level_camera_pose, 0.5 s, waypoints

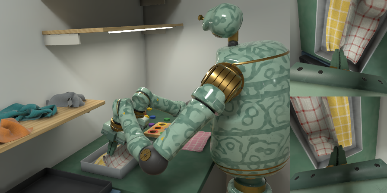R -95 500 1259, -33 93 16, -84 -36 40, 2. L -169 501 1109, -33 93 16, 84 37 -40, 2. Base. Camera 579, -1 24 97, 100 5 0
R476625565467593516416464540002 L458625527467593516584537460002 B500500500

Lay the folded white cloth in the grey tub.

R468633569463591518418459539000 L449633531463591519582541460000
